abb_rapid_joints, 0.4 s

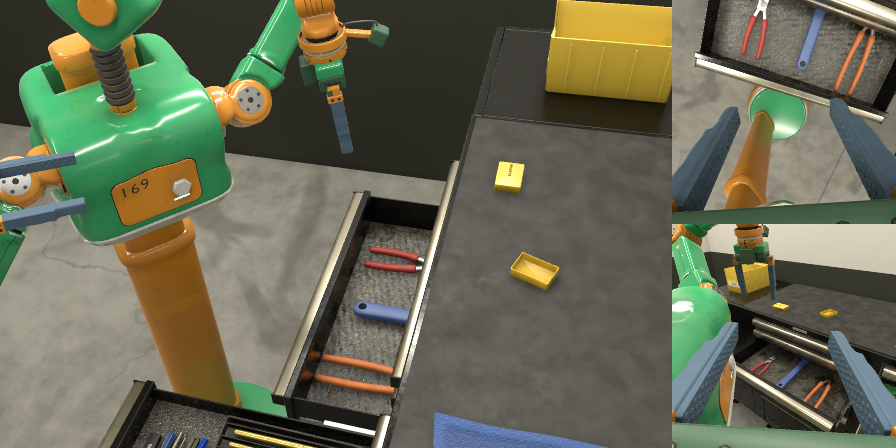R joints 42 41 38 130 -43 93 11, 214 -115 494, 13 99 -11, 98 -14 -11, 80. L joints 36 130 5 121 -43 106 94, 190 295 395, 6 10 -99, 93 -37 2, 80. Torso joints 812. Camera 1064 -138 1114, -66 31 -69, 48 87 -7
T_ROB_R: MoveAbsJ [42.0,41.5,37.9,129.9,-43.2,92.8,11.4], vmax, fine, tool0;
T_ROB_R: g_MoveTo 80.0;
T_ROB_L: MoveAbsJ [36.2,129.9,5.3,121.2,-42.5,106.2,94.0], vmax, fine, tool0;
T_ROB_L: g_MoveTo 80.0;
Set_torso [811.7];

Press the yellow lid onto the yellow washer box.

T_ROB_R: MoveAbsJ [42.2,41.6,37.7,129.8,-43.2,92.6,11.4], vmax, fine, tool0;
T_ROB_L: MoveAbsJ [32.6,127.6,-13.8,124.5,-67.0,92.9,100.8], vmax, fine, tool0;
Set_torso [810.8];
